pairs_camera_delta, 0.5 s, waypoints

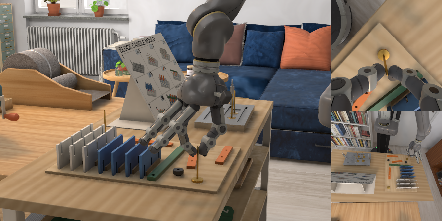R 75 85 1205, -8 97 22, -91 2 -42, 5, tips 0 -15 176, 30 124 157, 0 13 178, -30 125 157. Camera 1264, -1 -97 -26

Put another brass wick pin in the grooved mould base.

position x=+5 y=-29 z=+3 rotation rx=+0.0 ry=-0.5 rz=-0.1 grip=-5 thumb thumb_x=+0 thumb_y=+12 thumb_z=-4 index index_x=+0 index_y=-7 index_z=+6 middle middle_x=+0 middle_y=-18 middle_z=-8 ring ring_x=+0 ring_y=-7 ring_z=+6
